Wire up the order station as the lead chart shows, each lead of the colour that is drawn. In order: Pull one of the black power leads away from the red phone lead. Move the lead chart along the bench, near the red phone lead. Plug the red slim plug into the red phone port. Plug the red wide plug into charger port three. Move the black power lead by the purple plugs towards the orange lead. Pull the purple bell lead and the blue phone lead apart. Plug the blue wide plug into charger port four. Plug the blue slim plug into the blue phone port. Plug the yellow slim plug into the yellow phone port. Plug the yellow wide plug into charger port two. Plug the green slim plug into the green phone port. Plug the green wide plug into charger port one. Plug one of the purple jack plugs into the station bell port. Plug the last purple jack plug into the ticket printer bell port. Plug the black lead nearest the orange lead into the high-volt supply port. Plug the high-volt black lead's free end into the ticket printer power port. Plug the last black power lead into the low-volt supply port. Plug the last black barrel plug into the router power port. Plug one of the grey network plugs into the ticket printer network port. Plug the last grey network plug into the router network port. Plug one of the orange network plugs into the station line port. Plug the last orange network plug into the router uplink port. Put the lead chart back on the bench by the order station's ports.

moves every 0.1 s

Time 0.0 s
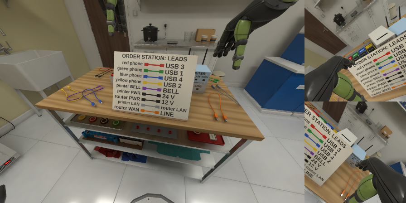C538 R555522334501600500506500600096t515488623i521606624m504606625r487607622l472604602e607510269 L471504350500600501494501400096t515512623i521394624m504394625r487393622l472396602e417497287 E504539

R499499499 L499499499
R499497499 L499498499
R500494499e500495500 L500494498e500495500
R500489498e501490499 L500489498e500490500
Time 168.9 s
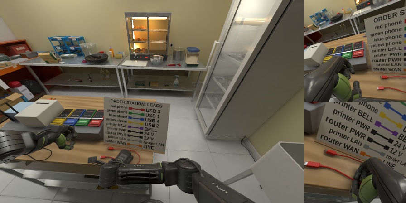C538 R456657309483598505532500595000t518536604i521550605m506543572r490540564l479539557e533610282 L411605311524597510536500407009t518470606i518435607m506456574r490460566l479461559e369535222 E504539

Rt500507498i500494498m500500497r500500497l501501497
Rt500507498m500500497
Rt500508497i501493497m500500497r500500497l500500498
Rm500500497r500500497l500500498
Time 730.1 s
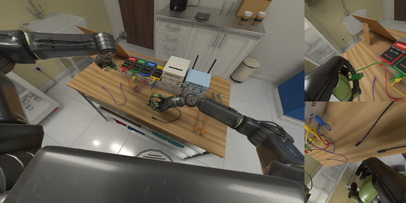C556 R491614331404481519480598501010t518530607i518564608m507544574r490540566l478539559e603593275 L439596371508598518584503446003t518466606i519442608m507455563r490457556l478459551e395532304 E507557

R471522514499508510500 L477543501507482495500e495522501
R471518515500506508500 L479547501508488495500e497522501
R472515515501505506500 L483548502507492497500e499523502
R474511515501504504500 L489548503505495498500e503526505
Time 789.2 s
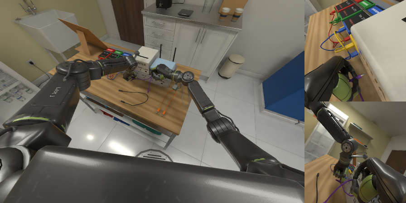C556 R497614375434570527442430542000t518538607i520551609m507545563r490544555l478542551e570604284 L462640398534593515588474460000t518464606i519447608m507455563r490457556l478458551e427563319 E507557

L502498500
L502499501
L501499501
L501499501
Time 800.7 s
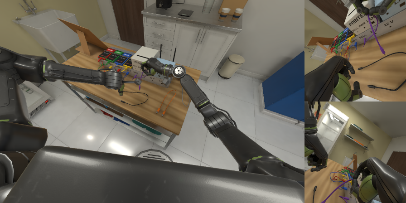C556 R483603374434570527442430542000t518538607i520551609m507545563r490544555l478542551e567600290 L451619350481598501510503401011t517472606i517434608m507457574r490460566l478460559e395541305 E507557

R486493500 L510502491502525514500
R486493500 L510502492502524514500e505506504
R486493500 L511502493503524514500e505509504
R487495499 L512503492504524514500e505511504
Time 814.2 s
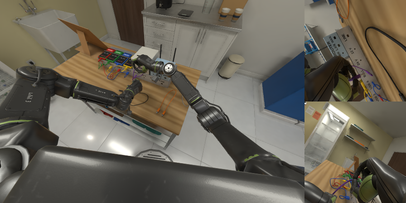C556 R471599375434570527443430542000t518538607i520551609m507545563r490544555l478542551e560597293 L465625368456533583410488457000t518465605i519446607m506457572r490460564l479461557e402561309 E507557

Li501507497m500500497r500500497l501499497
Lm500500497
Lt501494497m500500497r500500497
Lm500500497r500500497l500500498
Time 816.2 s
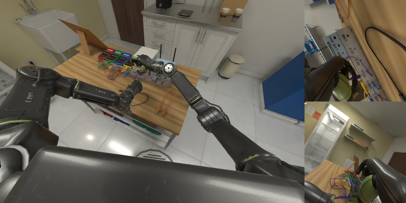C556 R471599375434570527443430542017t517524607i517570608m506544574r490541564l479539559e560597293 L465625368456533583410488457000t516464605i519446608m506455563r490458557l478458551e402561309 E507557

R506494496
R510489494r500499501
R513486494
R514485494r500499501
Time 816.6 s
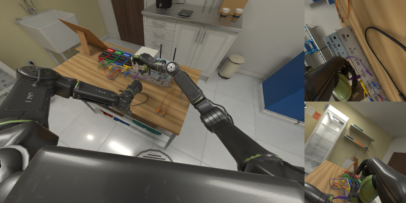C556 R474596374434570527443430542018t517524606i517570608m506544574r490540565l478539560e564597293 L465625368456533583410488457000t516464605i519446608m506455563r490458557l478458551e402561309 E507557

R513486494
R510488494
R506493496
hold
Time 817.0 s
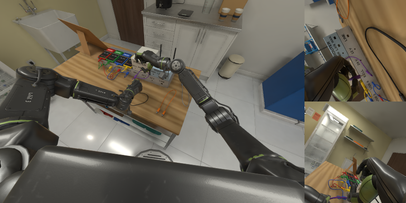C556 R478592372434570527443430542018t517524606i517570608m506544574r490540566l478539560e568596293 L465625368456533583410488457000t516464605i519446608m506455563r490458557l478458551e402561309 E507557

R501498499
hold
R502499499
R507501499
R514504499 L501498499
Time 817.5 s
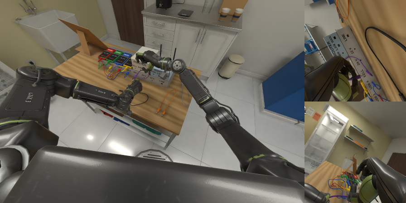C556 R480592372434570527442430542018t517524606i517570608m506544574r490540566l478539560e568596293 L465625368456533583410488457000t516464605i519446608m506455563r490458557l478458551e402561309 E507557

R519506499 L500495498496500497500
R521507500 L499490498491500493500
R523508500 L497486498486500490500
R525510501 L496483497482500488500
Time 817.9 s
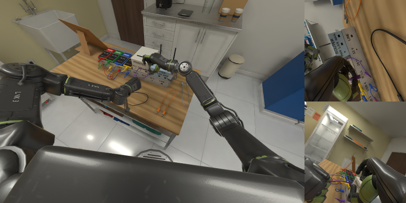C556 R489596373434570527443430542018t517524606i517570608m506544574r490540566l478539560e572598290 L464621367461551577409492459000t516464605i519446608m506455563r490458557l478458551e397556307 E507557

R523512501 L495481496479500485500e482470488
R520512502 L495480496478500484500
R518513503 L495480497477500484500t505481489r500499499
R517513503 L495480498477500484500
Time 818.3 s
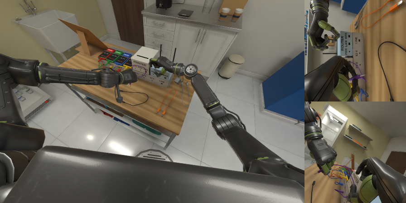C556 R498602374434570527443430542018t517524606i517570608m506544574r490540566l478539560e575600287 L462614366477580555408500461000t517464605i519446608m506455563r490457556l478458551e390543301 E507557

R515512503 L495481498480498485500e493477490
R513511503 L495483498482497486500
R512511503 L494485499483494486500e500480495
R510509502 L493482503483490485500e496492494
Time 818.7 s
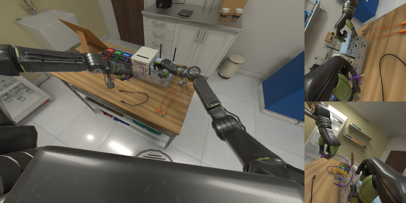C556 R503607376434570527442430542018t517524606i517570608m506544574r490540566l478539560e575601286 L460607365494595531412509453000t517464605i519446608m506455563r490457556l478458551e387533297 E507557

R509509502 L491482503484486485500e490507491
R507507501 L489484504487481486500e488514490
R505504500 L488487505491477489500e491511492
L488488506494475493500
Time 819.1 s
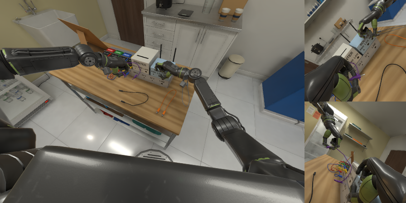C556 R506610377434570527442430542018t517524606i517570608m506544574r490540566l478539560e575602286 L455601367506599515432515428000t517464605i519446608m506455563r490457556l478458551e383537292 E507557

L490490507497474496500
L491492508498473497500
L491493508499472496500
R501499499 L491494508499472496500
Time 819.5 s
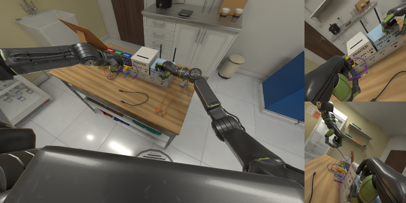C556 R506610377434570527442430542018t517524606i517570608m506544574r490540566l478539560e575602286 L450598371507599514468516407000t517464605i519446608m506455563r490457556l478458551e382537292 E507557

L491494507499472496500
L492496506499473497500e509497510
L493497506498473497500
L493498507498473497500
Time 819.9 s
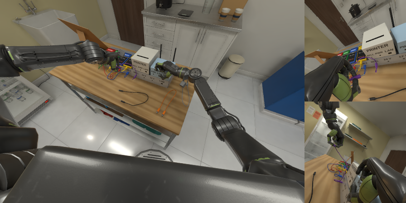C556 R506610377434570527442430542018t517524606i517570608m506544574r490540566l478539560e575602286 L447597374507599514509514401000t517464605i519446608m506455563r490457556l478458551e385536295 E507557

L493500507498472496500
L493501506499473496500
L495500504499478498500
L498499501499489499500e508496507
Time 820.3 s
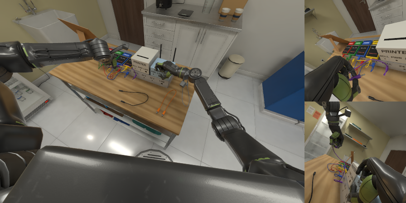C556 R506610377434570527442430542018t517524606i517570608m506544574r490540566l478539560e575602286 L444598377507599514543510410000t518464605i519446608m506455563r490457556l478458551e390537300 E507557

L500498499500497500500
hold
hold
hold
hold
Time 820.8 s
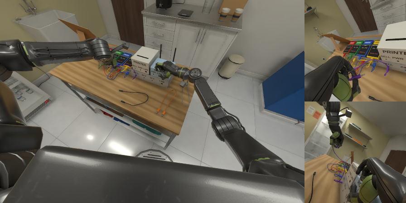C556 R506610377434570527442430542018t517524606i517570608m506544574r490540566l478539560e575602286 L443598377507599515544510411000t518464605i519446608m506455563r490457556l478458551e391536301 E507557

L500501501500495499500
L498503502499489497500
L497504504499484496500
L495505505499479495500
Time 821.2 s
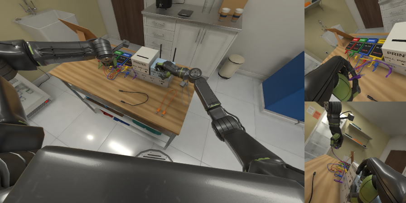C556 R506610377434570527442430542018t517524606i517570608m506544574r490540566l478539560e575602286 L442599379508599515557507418000t518464605i519446608m506455563r490457556l478458551e393537303 E507557

L495508505499476494500
L496510505499475494500e516506513
L499515503499475494500e520507515
L503519502499475494500e521510515
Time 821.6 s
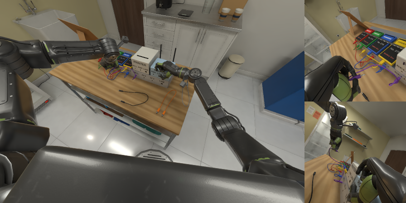C556 R506610377434570527442430542018t517524606i517570608m506544574r490540566l478539560e575602286 L441605381512598517583499444000t518464605i519446608m506455563r490457556l478458551e400539308 E507557

L507526498499478495500e519515513
L512527496500483496500e520517513
L513526494500488498500e519515511
L514521495500493498500t504481490i505520485
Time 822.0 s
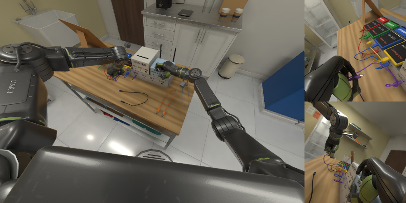C556 R506610377434570527442430542018t517524606i517570608m506544574r490540566l478539560e575602285 L445617380514597519595493468000t518464605i519446608m506455563r490457556l478458551e407546313 E507557

L515518495500497499500
L515515495500499500500
L514513496
L512511496
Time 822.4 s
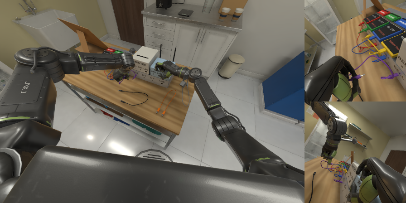C556 R506610377434570527442430542018t517524606i517570608m506544574r490540566l478539560e575602286 L451624379514597519595492471000t518464605i519447608m506455563r490457556l478458551e412550316 E507557

L508505497
hold
hold
L500499499
hold
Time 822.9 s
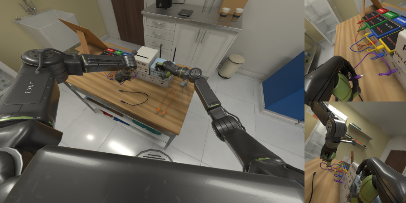C556 R506610377434570527442430542018t517524606i517570608m506544574r490540566l478539560e575602286 L453626379514597519595492471000t518464605i519447608m506455563r490457556l478458551e414551317 E507557

hold
hold
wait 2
L504498507
L507498516
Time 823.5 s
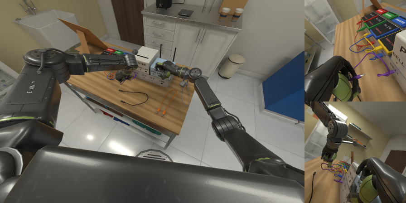C556 R506610377434570527442430542018t517524606i517570608m506544574r490540566l478539560e575602286 L454626381514597519595492471000t518464605i519447608m506455563r490457556l478458551e415551317 E507557

L511498522
L512498525e527502508
L511498523500501500500
L509497519
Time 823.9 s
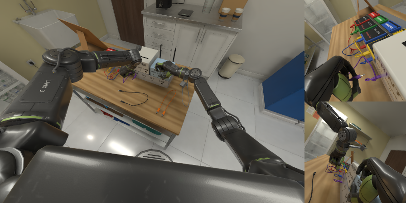C556 R506610377434570527442430542018t517524606i517570608m506544574r490540566l478539560e574602285 L458626391514597518595492470000t518464605i519447608m506455563r490457556l478458551e425553320 E507557

L508498515500500500500
L506498512
L505499510
L505498509
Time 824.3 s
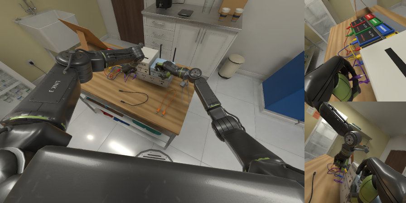C556 R506610377434570527442430542018t517524606i517570608m506544574r490540566l478539560e575602285 L461626397514597518595491471000t518464605i519447608m506455563r490457556l478458551e432555322 E507557

hold
hold
hold
L499499499
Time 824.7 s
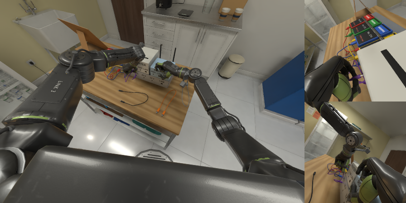C556 R506610377434570527442430542018t517524606i517570608m506544574r490540566l478539560e575602285 L461625398514597519595492471000t518464605i519447608m506455563r490457556l478458551e434555322 E507557

hold
hold
L501499501
L501499502
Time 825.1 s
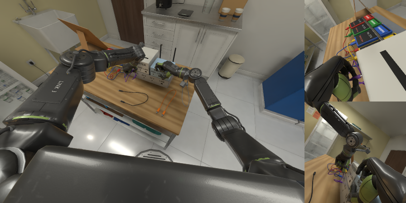C556 R506610377434570527442430542018t517524606i517570608m506544574r490540566l478539560e575602285 L461626399514597519595492471000t518464605i519447608m506455563r490457556l478458551e435555322 E507557

L501499501
L501499500
L501499500
L501499500
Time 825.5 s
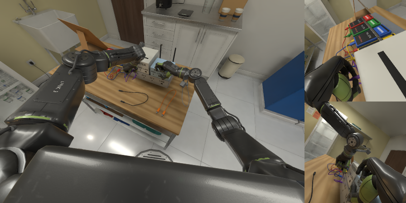C556 R506610377434570527442430542018t517524606i517570608m506544574r490540566l478539560e575602285 L462626400514597519595492471000t518464605i519447608m506455563r490457556l478458551e436556322 E507557

L501499500
L500498500
L499498500
hold
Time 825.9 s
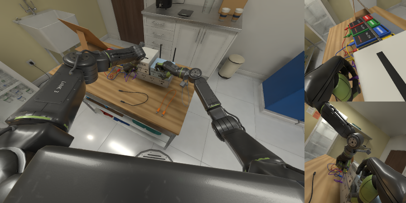C556 R506610377434570527442430542018t517524606i517570608m506544574r490540566l478539560e575602285 L462626400514597519595492471000t517464605i519447607m506455563r490457556l478458551e436556322 E507557

L501499500
L502499499
L502498499
L501497500
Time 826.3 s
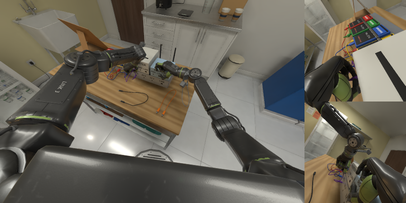C556 R506610377434570527442430542018t517524606i517570608m506544574r490540566l478539560e575602286 L462626400514597519595492471000t517464605i519447608m506455563r490457556l478458551e437556322 E507557

L500497500
L500498500
L501498500
hold
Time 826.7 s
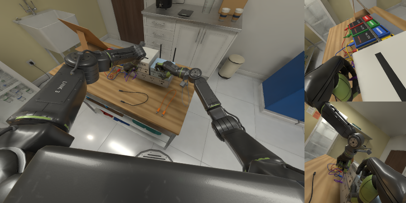C556 R506610377434570527442430542018t517524606i517570608m506544574r490540566l478539560e575602286 L462625401514597519595492471000t517464605i519447608m506455563r490457556l478458551e438556322 E507557

hold
L501499501
L502498502
L503498502
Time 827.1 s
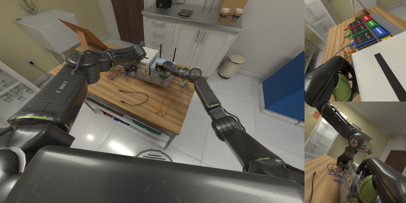C556 R506610377434570527442430542018t517524606i517570608m506544574r490540566l478539560e575602286 L463625401514597519595492471000t517464605i519447608m506455563r490457556l478458551e438556322 E507557

L504498502500499500500
L503499502
L504498502t504480488i505519486
L504498503500500499500
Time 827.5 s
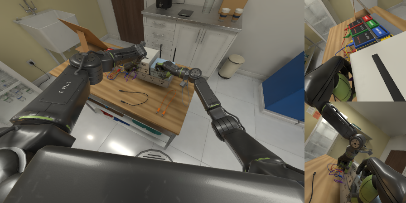C556 R506610377434570527442430542018t517524606i517570608m506544574r490540566l478539560e575602286 L463626402514597518596492472000t516464605i519447608m506455563r490457556l478458551e441557323 E507557

L503498504
L503498504
L504496504500500500500
L505496505500499500500
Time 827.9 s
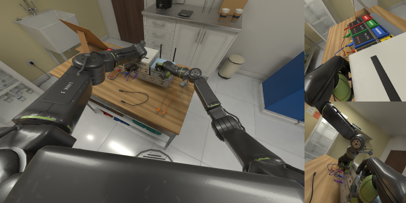C556 R506610378434570527442430542018t517524606i517570608m506544574r490540566l478539560e575602286 L463625404515597518596491473000t514463605i519447608m506455563r490457556l478458551e443558323 E507557

L506496505
L506497505
L506498505
L505497505
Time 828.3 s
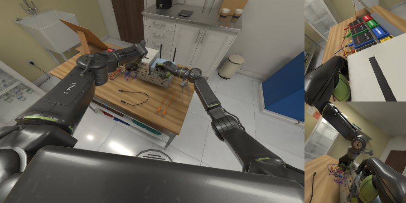C556 R506610378434570527442430542018t517524606i517570608m506544574r490540566l478539560e575602287 L464626405514597518596491474000t512463604i519446608m506455563r490457556l478458551e446559323 E507557

R501500500500500501500
hold
R501500500
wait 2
L505497504
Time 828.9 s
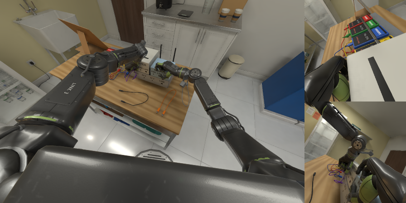C556 R506610378433570527443429542018t517524606i517570608m506544574r490540566l478539560e574602287 L464626405514597518596491474000t512463604i519446608m506455563r490457556l478458551e446559323 E507557

L505496505
L506496505
L507496505
L508496505
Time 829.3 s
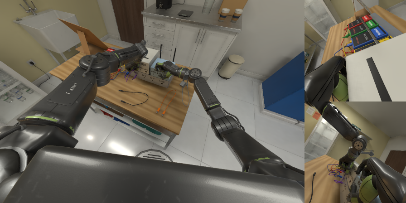C556 R506610378433570527443429542018t517524606i517570608m506544574r490540566l478539560e574602287 L464625405514597518596491474000t512462604i519446608m506455563r490457556l478458551e448559323 E507557

L508497505
L506497504
hold
hold
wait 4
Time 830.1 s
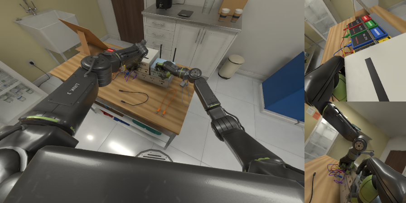C556 R506610378433570527443429542018t517524606i517570608m506544574r490540566l478539560e575602287 L465626406514597518596491474000t512462604i519446608m506455563r490457556l478458551e449559323 E507557

L504497501
L502498500
L500498499
L500498498l499500500
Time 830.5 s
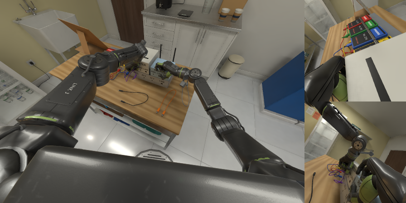C556 R506610378433570527443429542018t517524606i517570608m506544574r490540566l478539560e574602286 L464626405515597518596491473000t513463604i519446608m506455563r490457556l478458551e446559323 E507557

L500498498t506487494i503513490m500500502r500501502l500501501
L500498499500500500500t505499501i500500497m500500504r500501504l501501503
Lt505507503i499490499m500502508r500503507l501502507
L500499499t505509503i499489499m500501509r500502507l500501505
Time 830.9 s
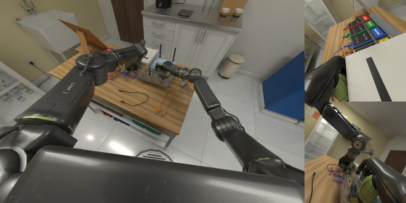C556 R506610377433570527443429542018t517524606i517570608m506544574r490540566l478539560e574602286 L464625405515597519596491474001t515465606i519443607m506456567r490459560l479460554e445558322 E507557

Lt503508502i498490500r500501505l500501502
Lt502505500i500496501m500500502r500500502l500500502
Li500500501m500500501r500500502
Lm500500501
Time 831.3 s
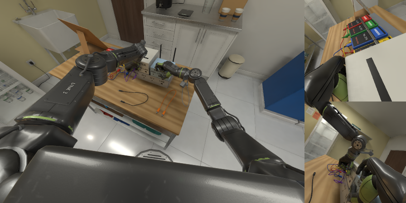C556 R506610377433570527443429542018t517524606i517570608m506544574r490540566l478539560e574602285 L464626404515597518596491473012t518473607i518434608m506457573r490460565l478461558e445558322 E507557

L501498497503499500500l501500501
L500498496505499499500t501500500
L499499495508498498500
L499499494510498498500t500499500e482494499
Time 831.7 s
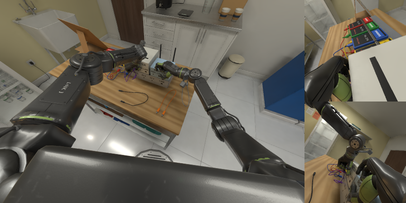C556 R506610377433570527443429542018t517524606i517570608m506544574r490540566l478539560e574602285 L464625404516595526596491474012t519473607i518435608m506457574r490460566l479461559e439557322 E507557

L499499493511498497500t499498500
L499499493512497497500
L500500493512497497500
L500499494510498497500
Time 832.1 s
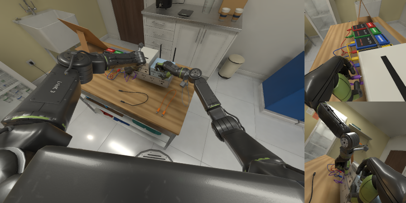C556 R506610377433570527443429542018t517524606i517570608m506544574r490540566l478539560e574602285 L464625402518589543597492476010t518471607i518435608m506457574r490460566l479461559e431556321 E507557

L500499495507498498500
L500499497505499499500
hold
L500499498
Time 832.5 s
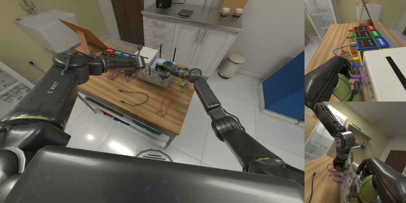C556 R506610377433570527443429542018t517524606i517570608m506544574r490540566l478539560e574602285 L464625401519585550597492477010t518471607i518435608m506457574r490460566l479461559e429556321 E507557

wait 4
L499499499
hold
L499498499
hold
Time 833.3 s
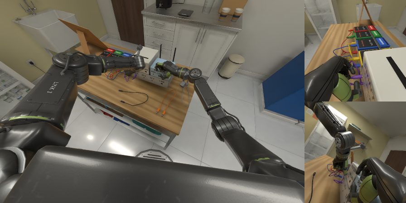C556 R506610377433570527443429542018t517524606i517570608m506544574r490540566l478539560e574602285 L464625401519585550597491477010t518471607i518435608m506457574r490460566l479461559e429556321 E507557

hold
L500499499
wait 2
L500499499498500500500
L500499498496500501500
